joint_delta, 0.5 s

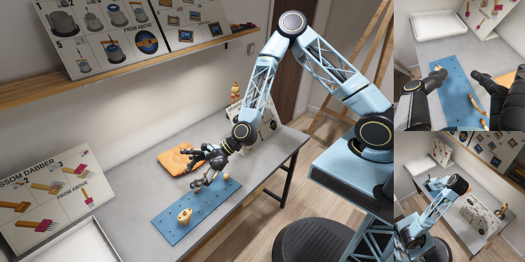R joints 3 54 60 130 24 -36 19, 488 552 198, 35 71 -61, 92 -40 7, 53, tips 0 -39 176, 30 125 157, 0 37 178, -30 125 157. Torso joints 516. Base. Camera -63 919 880, 66 -49 -57, -63 -78 -6

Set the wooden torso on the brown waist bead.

R471648485427316575442501t500499500i500500500m500500500r500499501 B500500500
